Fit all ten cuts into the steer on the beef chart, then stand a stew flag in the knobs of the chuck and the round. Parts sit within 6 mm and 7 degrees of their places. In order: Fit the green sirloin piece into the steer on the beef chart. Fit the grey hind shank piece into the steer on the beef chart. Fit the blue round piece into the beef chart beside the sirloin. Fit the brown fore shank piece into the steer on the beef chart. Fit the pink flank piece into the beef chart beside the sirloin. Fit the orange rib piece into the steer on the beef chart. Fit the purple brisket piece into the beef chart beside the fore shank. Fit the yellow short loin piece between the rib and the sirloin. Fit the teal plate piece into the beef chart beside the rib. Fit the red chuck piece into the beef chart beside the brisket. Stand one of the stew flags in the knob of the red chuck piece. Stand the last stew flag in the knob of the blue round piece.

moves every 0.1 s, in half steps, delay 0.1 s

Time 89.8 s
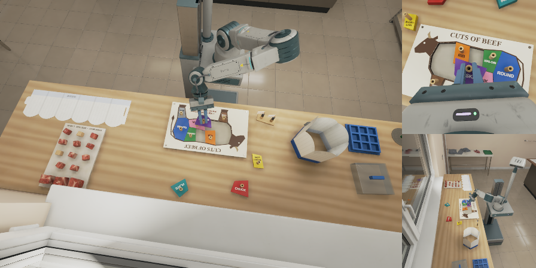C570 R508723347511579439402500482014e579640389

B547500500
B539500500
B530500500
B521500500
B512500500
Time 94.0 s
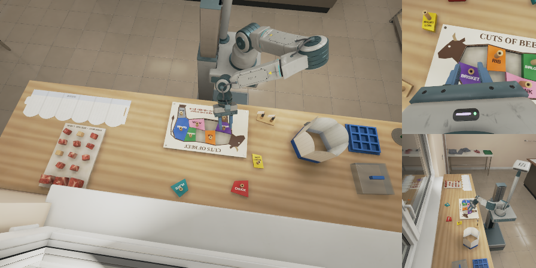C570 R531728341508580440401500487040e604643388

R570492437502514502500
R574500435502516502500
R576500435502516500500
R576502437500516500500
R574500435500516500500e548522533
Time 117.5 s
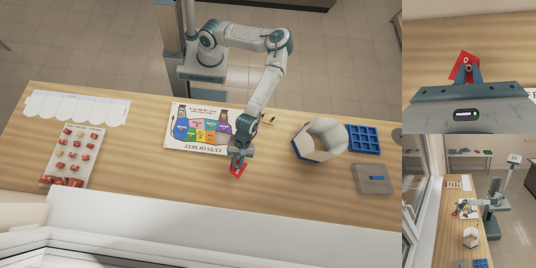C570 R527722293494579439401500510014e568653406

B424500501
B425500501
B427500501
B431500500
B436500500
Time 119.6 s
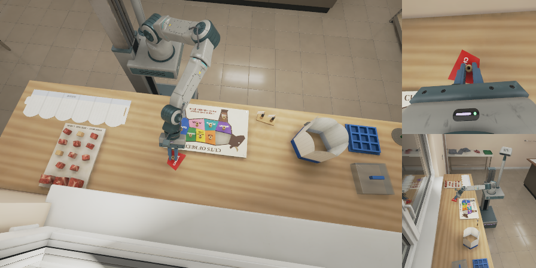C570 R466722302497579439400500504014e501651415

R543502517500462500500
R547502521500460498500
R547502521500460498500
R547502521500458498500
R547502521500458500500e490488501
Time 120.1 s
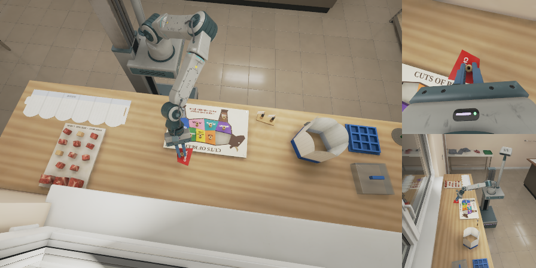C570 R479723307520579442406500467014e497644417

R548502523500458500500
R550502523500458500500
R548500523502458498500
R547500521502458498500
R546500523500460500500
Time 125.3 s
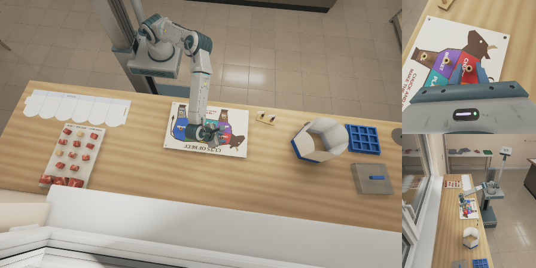C570 R527730332561578514524499403031e493653406

R565468550502510502500
R582478563500512500500
R587480566500514500500
R591478568500514502500
R591476566500514502500
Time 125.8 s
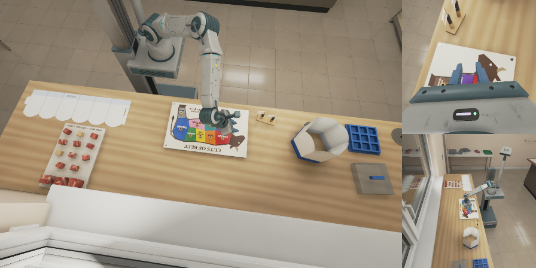C570 R549723348561579508513500401031e502644422

R591476566500514502500
R582478565500514502500
R574480555500512502500
R559484544500510502500e519494551
R542488531500508500500
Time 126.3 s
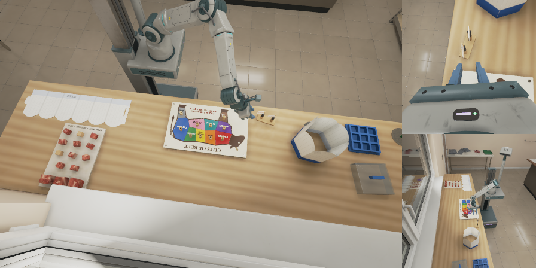C570 R566719361561579502503500400031e508640439

R528492522
R513496509
hold
hold
hold
hold
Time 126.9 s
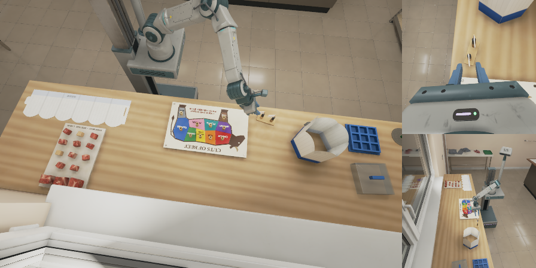C570 R570718364561579501501500400031e509639442

R514518499
R528536500
R538550499
R536548500500502500500
R530542500
R526534500
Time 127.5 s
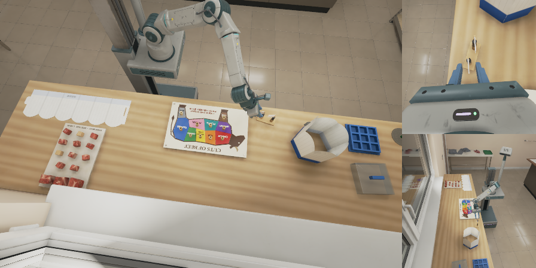C570 R578728364561579501500501400031e513647439

R520526499
R514518499
hold
hold
R500498500
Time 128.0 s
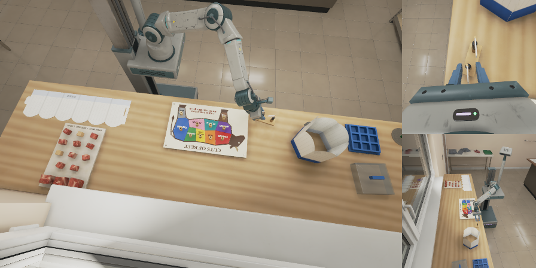C570 R581732364561579501500501400031e515650438

hold
hold
R500500500500500500468
hold
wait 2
R500492500
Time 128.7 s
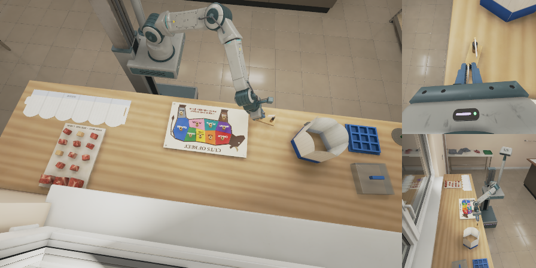C570 R581732364561579501500501400011e515650438

R500480500
R500466500
R500460502
R487456493
R462454478500502502500
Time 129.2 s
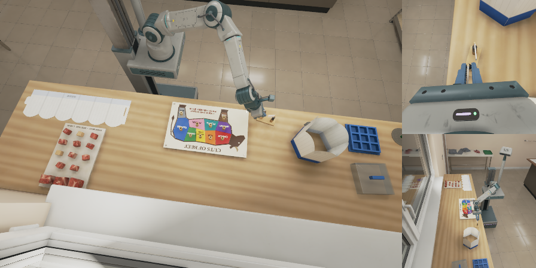C570 R581724364561579501500501400011e513647439

R433460460500506502500
R414478450500506502500
R406492444500506502500e478486471
R402500440500506502500
R400500441500508502500
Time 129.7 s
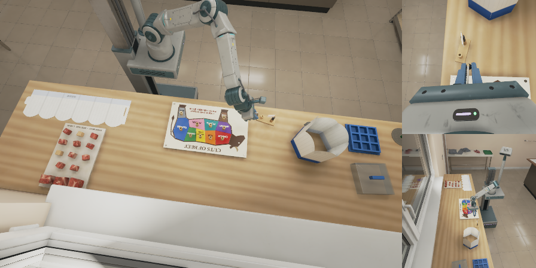C570 R563719353560580498496500400011e507641434

R402500442500508502500
R402498442500506502500
R402500442500506504500
R408502446500506504500
R421504453500506502500
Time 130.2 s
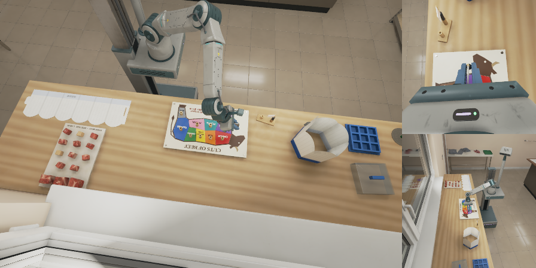C570 R538719338558581494490500401011e500641423

R442506466
R458508475498502500500
R477506486
R490504495500502502500
hold
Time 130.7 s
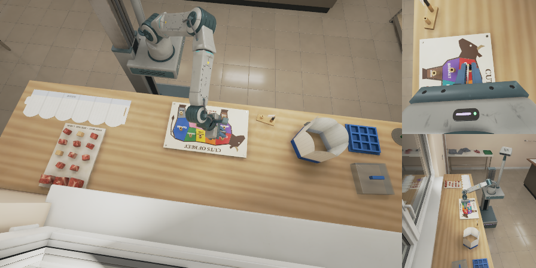C570 R526720331557582492487500401011e496641418

R502500502500500500500
hold
hold
R500506500500492500500
R502514502498484500500e501518486
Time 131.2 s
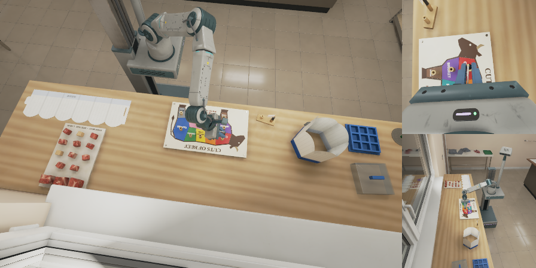C570 R526720331557582492487500401011e496642418

R500520500498486500500e503520488
R500520500
R500516500
R500518500
R500520500
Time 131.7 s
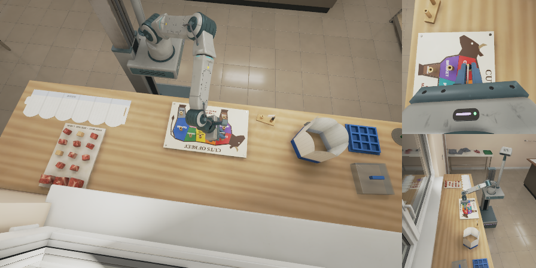C570 R526725331557582496495499400011e497645416

R500520502
R500518502
R500514500
R500508500
R500504500
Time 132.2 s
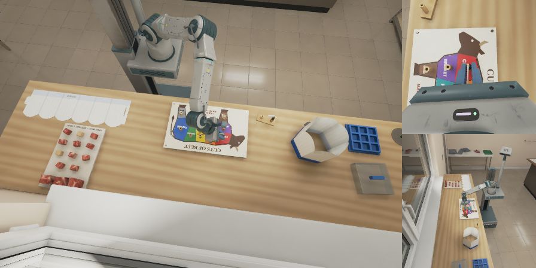C570 R526729331557582496495499400011e497647415

hold
hold
R500504500500500500521
hold
hold
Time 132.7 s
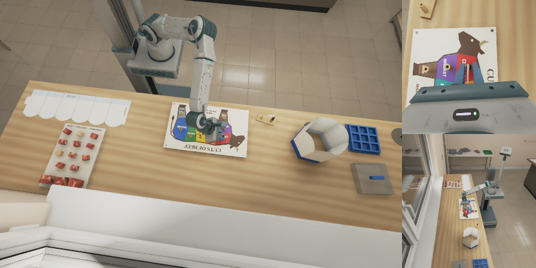C570 R526730331558582496495498400032e497647415

hold
R492486501
R478468501
R464442502
R454422505
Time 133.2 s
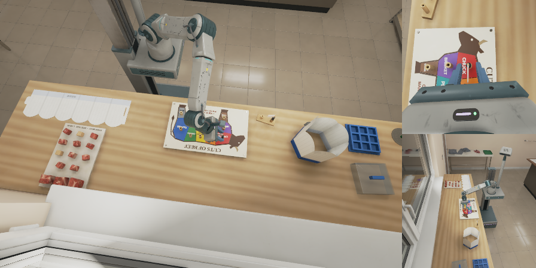C570 R521722332558582495495498400032e496643416

R479428509502498500500
R526456522
R572486531
R595498540500498498500
R599498540e537506538
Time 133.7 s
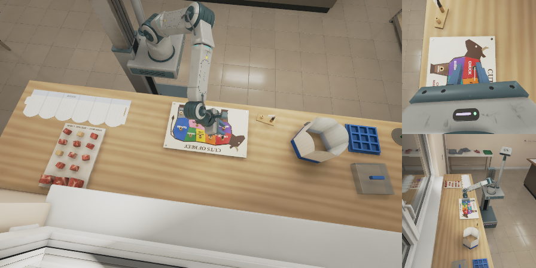C570 R530714337558581497496499400032e496638422

R599500541500496498500
R599502541500496498500
R597500542
R597498540502498498500
R599500541502498498500
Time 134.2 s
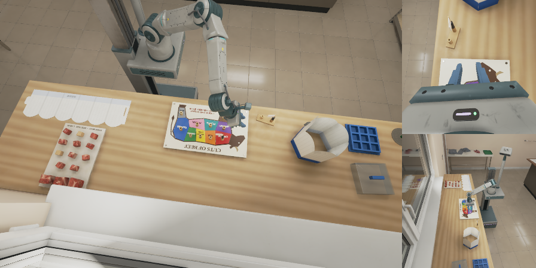C570 R557714349560580499499500400032e504640431

R599500540500498498500
R599500540500498498500
R593502538500498496500
R578508531500498498500
R558512524500498498500
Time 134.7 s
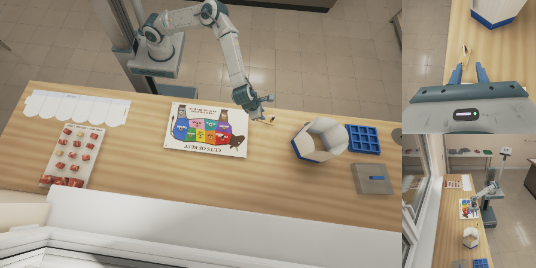C570 R578715357561579500500500400032e510645436

R535516516
R519518509
hold
hold
hold
